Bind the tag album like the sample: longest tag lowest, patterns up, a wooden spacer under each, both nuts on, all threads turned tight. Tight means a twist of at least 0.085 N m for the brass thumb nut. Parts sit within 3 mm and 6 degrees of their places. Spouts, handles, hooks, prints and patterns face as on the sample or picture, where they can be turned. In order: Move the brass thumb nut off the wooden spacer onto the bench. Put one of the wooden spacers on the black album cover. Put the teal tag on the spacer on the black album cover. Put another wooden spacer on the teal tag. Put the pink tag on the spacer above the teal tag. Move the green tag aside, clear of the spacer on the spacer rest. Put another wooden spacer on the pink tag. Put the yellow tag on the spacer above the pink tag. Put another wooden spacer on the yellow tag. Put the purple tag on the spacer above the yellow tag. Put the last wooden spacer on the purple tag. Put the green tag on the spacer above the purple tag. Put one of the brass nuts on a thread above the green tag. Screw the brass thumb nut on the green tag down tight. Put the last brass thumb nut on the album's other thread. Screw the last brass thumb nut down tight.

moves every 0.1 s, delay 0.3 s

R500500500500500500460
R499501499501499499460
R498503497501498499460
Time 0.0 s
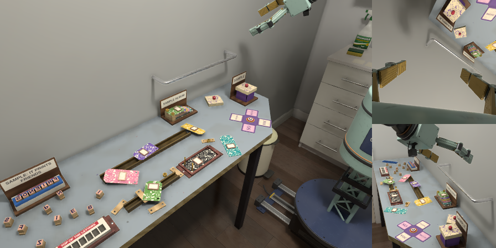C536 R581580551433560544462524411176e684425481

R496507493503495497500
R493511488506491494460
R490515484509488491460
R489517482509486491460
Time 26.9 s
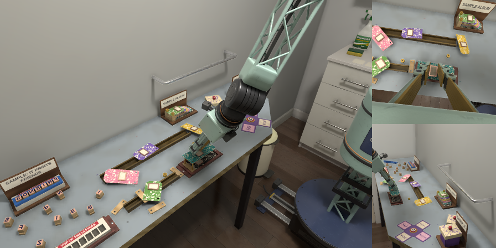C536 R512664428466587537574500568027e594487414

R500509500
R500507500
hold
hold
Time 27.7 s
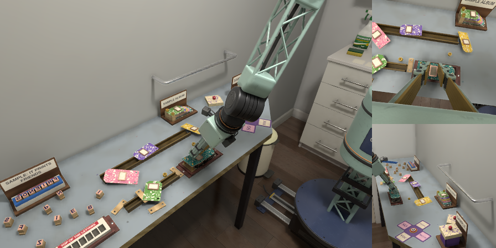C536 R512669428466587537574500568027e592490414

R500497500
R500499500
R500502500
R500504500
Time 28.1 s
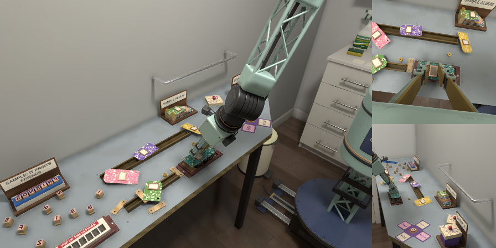C536 R512668428466587537574500568027e592490414

R500503500
hold
hold
R500502500
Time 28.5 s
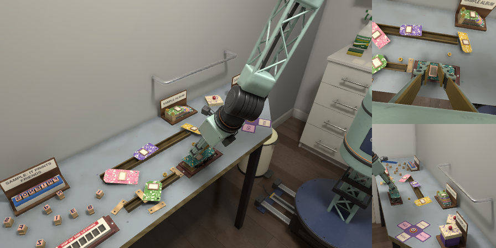C536 R512669428466587537574500568027e592490414

R500505500
R500508500
R500510500
R500508500
R500505500500500500510
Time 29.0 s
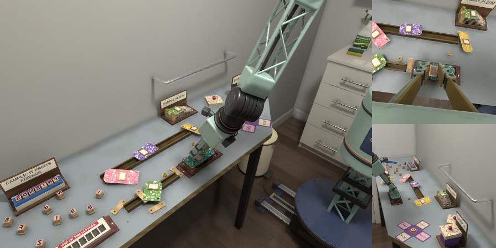C536 R512670428466587537574500568027e592491413

R501502500500500500506
hold
hold
hold
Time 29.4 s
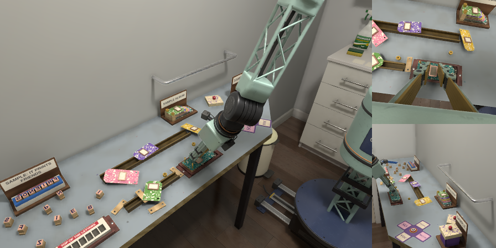C536 R512673428466587537574500568028e590493413

hold
R500495500
R500488500
R499478499499499501500
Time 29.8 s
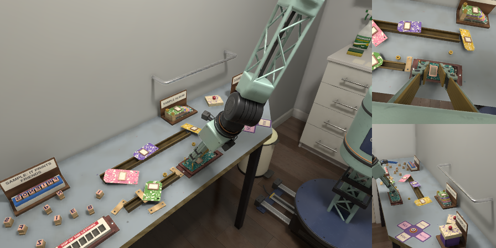C536 R512673428466587537574500568034e590493413

R498474499499497501500
R497480498499492498500
R494490496498486496500
R492497496498483495500
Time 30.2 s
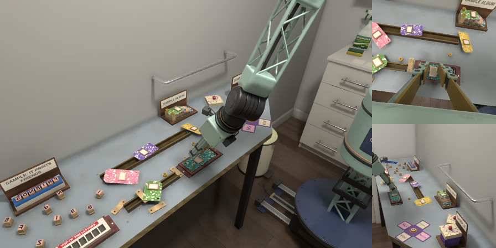C536 R512665428465586536572501569034e594487415

R493499495498482496535
R492499495498481496500
R493499495498481497500
R493498495498481497500
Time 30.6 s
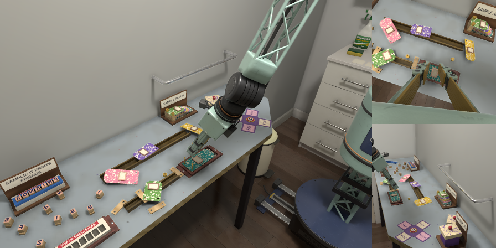C536 R510663426463589527558499582034e595484418

R493499495498481498500
R492498495498481498500
R492499495498481499500
R492499495497481500500
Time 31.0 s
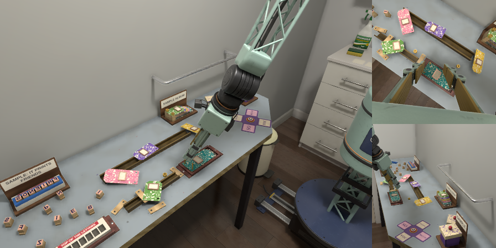C536 R507662424462591515533498594069e595482424

R493499495496481500500
R492498495493484501500
R492498495490487501500
R492498496492486502500
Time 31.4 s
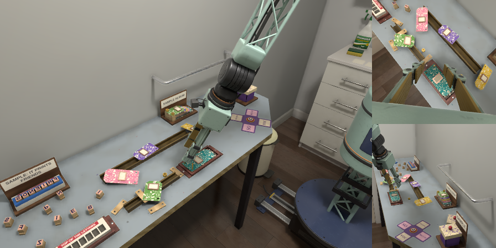C536 R503662422460592500502501600069e594481432

R492498496496483503500
R492499495498481505500
R492498495498481506500
R492498495498482506500
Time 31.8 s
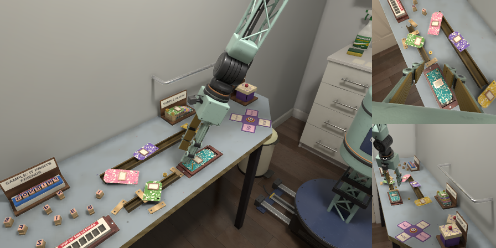C536 R500661420460590485484509598069e593482439

R492498495499482506500
R492498495499482507500
R492499496499482508500
R493501496498483508500
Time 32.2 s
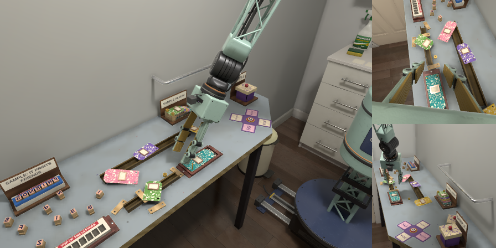C536 R497661418459587473457507590069e590484444

R494507495499484507500
R495518497499487505500
R496527498499492502500
R498527499499496500500
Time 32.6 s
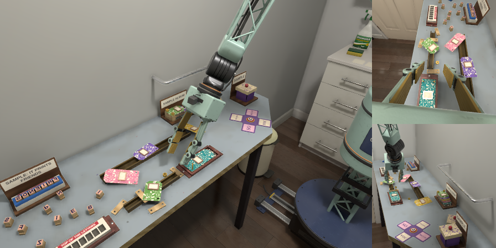C536 R494661415458582461433501574069e586488450

R500518499
R500507500
hold
hold
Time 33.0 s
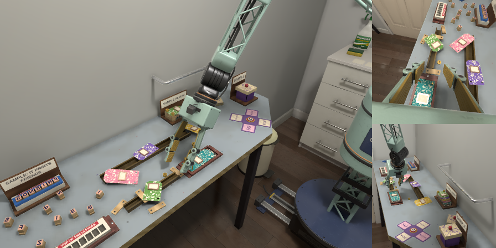C536 R493671415460581457427500568069e581497452

hold
R500503500
R500506500
R500510500
R500512500
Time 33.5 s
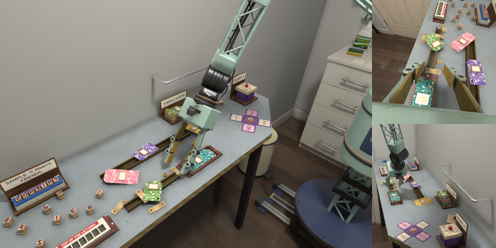C536 R493672415460581457427500568069e580498452

R500510500
R500505500
hold
R500501501
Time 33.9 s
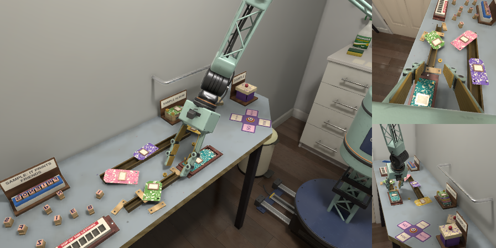C536 R493676415460581457427501568069e578501452

hold
R500500500500500500487
hold
hold
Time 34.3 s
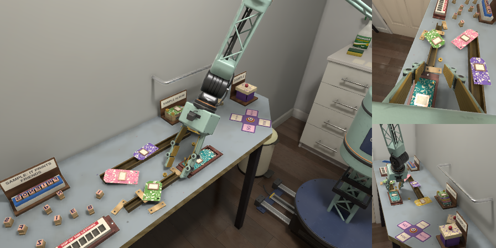C536 R493677415460581457427500568069e578502452

hold
hold
R500500500500500500494
hold
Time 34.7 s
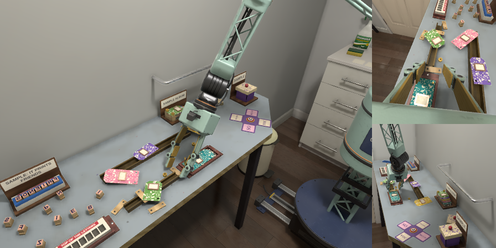C536 R493677415460581457427500568059e578502452

hold
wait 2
R500496500
R500489500
R502477501500501501500
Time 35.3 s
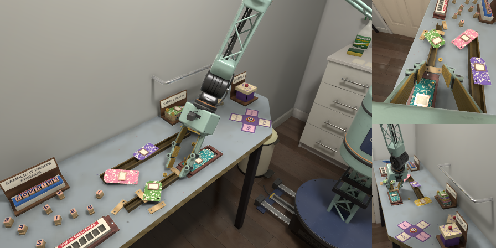C536 R493677415460581457427500568059e578502452

R504469502500501502500
R511467505500502501500
R517471508500502500500
R522478509500503499500
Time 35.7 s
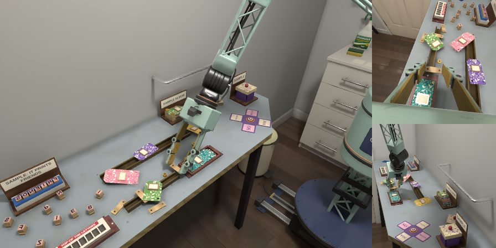C536 R494668415458580458428499569059e582495452

R523487509500503498500
R516495507500503498500
R509501504
R504509501500500498500
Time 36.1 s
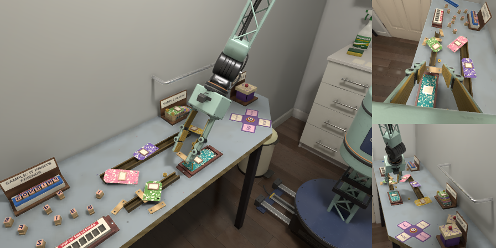C536 R502658419456580460431499573059e590484454

R501515501
R499514501
R500509500
hold
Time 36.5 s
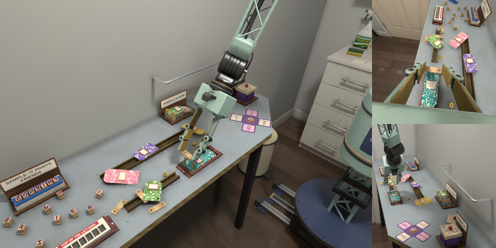C536 R505660420457581460432500574059e590483454

hold
hold
R500501500
R500502500
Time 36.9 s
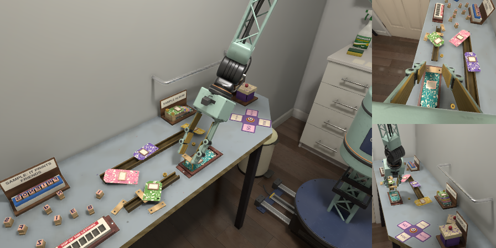C536 R505664420457581460432500574059e588486454

R500503500
R501504500
R500507500
R500509500
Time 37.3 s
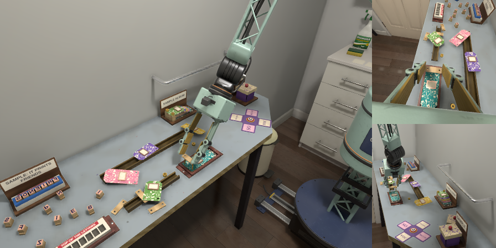C536 R505664420457581460432500574059e588487454

R500509500
R500507500
R500504500
hold
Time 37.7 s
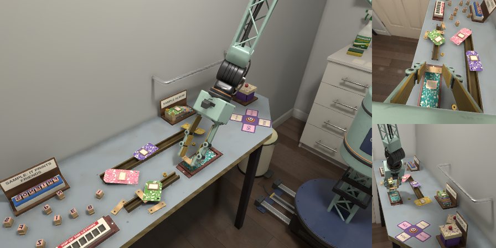C536 R505668420457581460432500573059e586489454

hold
R500502500
R500505500
R500509500
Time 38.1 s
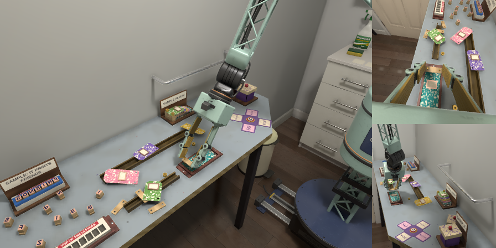C536 R505668420457581460432500574059e585490454

R500511500
R500509500
R500506501500501500510
R500503501500500500506
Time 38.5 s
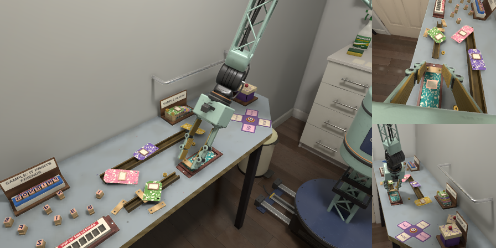C536 R505671420457581460432500573059e584492454

R500501500
hold
hold
hold
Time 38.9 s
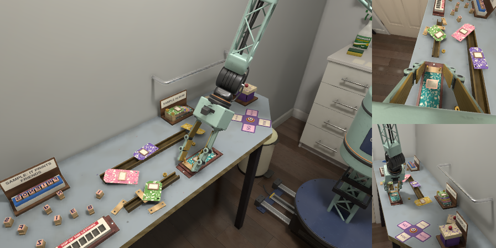C536 R505674420457581460432500574065e582494454

R500494500
R500486500
R497476499500499502500
R491471498498498503500
R480478495496495504500
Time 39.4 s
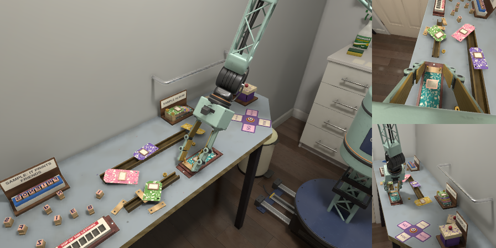C536 R505673420457581460432500574065e583493454

R469490493494492505473
R461500491492490505500
R459502490491488505500
R458503490492486505500
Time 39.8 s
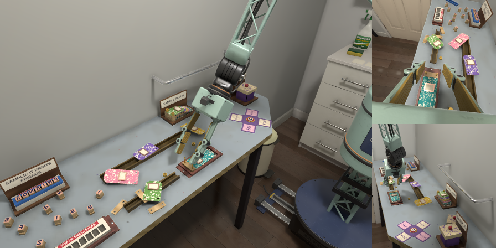C536 R501662419455578457430499571065e586488455

R458504490493485505500
R459503490494484505500
R459503491495483506500
R459504491497482506500
